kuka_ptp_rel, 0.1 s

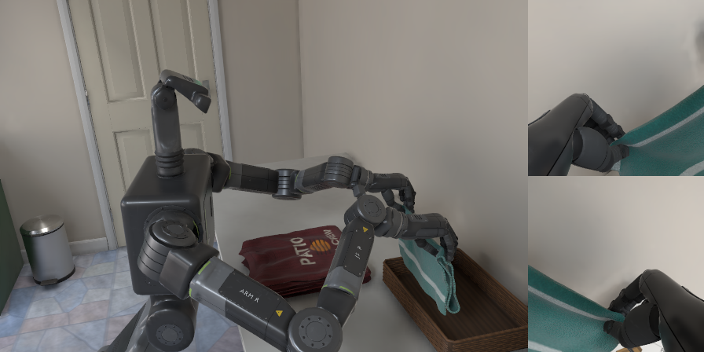R joints 67 30 -56 104 17 -76 55, 617 -108 1061, 49 3 -87, 87 5 49, 2, tips 15 34 125, 21 51 126, 4 51 126, -13 47 121, -28 49 110. L joints 64 28 -54 107 11 -84 57, 603 115 1059, 49 2 -87, -87 -5 -49, 2, tips 16 -33 125, 21 -51 126, 2 -49 126, -12 -47 122, -27 -49 109. Torso joints 296. Base. Camera 232 -1072 1667, -1 93 -38, 100 -2 -7

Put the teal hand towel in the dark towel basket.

R: PTP_REL {A1 0.40, A2 -0.66, A3 -0.06, A4 -2.25, A5 0.18, A6 1.96, A7 -1.06}
R: GRIP(0.0)
L: PTP_REL {A1 -0.02, A2 -0.35, A3 -0.07, A4 -1.25, A5 -0.87, A6 0.72, A7 0.23}
L: GRIP(0.0)
